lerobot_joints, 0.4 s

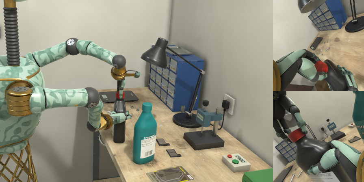R joints 90 -10 35 79 -18 59 54, 490 126 129, 31 94 -17, 95 -31 0, 53, tips 13 5 106, 18 71 107, 4 70 106. L joints 118 -1 51 58 103 95 -59, 489 126 218, 0 0 -100, -26 -97 0, 32, tips 14 -18 104, 18 -62 105, 4 -62 105. Torso joints 779. Camera 106 -1180 726, 31 89 -34, 95 -31 6
{"right_j1.pos": 89.7, "right_j2.pos": -9.7, "right_j3.pos": 34.5, "right_j4.pos": 78.8, "right_j5.pos": -18.0, "right_j6.pos": 59.4, "right_j7.pos": 54.2, "right_grip.pos": 65, "right_thumb_x.pos": 12.8, "right_thumb_y.pos": 5.3, "right_thumb_z.pos": 106.5, "right_index_x.pos": 18.2, "right_index_y.pos": 71.0, "right_index_z.pos": 107.1, "right_middle_x.pos": 3.6, "right_middle_y.pos": 70.0, "right_middle_z.pos": 106.0, "left_j1.pos": 117.7, "left_j2.pos": -0.6, "left_j3.pos": 50.9, "left_j4.pos": 58.4, "left_j5.pos": 102.6, "left_j6.pos": 94.9, "left_j7.pos": -59.0, "left_grip.pos": 39, "left_thumb_x.pos": 13.9, "left_thumb_y.pos": -17.8, "left_thumb_z.pos": 104.3, "left_index_x.pos": 17.7, "left_index_y.pos": -61.8, "left_index_z.pos": 105.1, "left_middle_x.pos": 3.5, "left_middle_y.pos": -62.2, "left_middle_z.pos": 104.8, "t1.pos": 779.3}

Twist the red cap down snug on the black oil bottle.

{"right_j1.pos": 90.0, "right_j2.pos": -9.2, "right_j3.pos": 34.3, "right_j4.pos": 79.3, "right_j5.pos": -18.7, "right_j6.pos": 59.0, "right_j7.pos": 54.7, "right_grip.pos": 47, "right_thumb_x.pos": 12.3, "right_thumb_y.pos": 22.2, "right_thumb_z.pos": 106.4, "right_index_x.pos": 17.8, "right_index_y.pos": 65.8, "right_index_z.pos": 107.3, "right_middle_x.pos": 3.6, "right_middle_y.pos": 60.6, "right_middle_z.pos": 104.1, "left_j1.pos": 122.4, "left_j2.pos": 6.0, "left_j3.pos": 51.7, "left_j4.pos": 73.8, "left_j5.pos": 97.4, "left_j6.pos": 86.1, "left_j7.pos": -64.2, "left_grip.pos": 21, "left_thumb_x.pos": 15.5, "left_thumb_y.pos": -45.4, "left_thumb_z.pos": 95.0, "left_index_x.pos": 17.0, "left_index_y.pos": -41.9, "left_index_z.pos": 99.1, "left_middle_x.pos": 4.3, "left_middle_y.pos": -51.5, "left_middle_z.pos": 101.7, "t1.pos": 779.2}
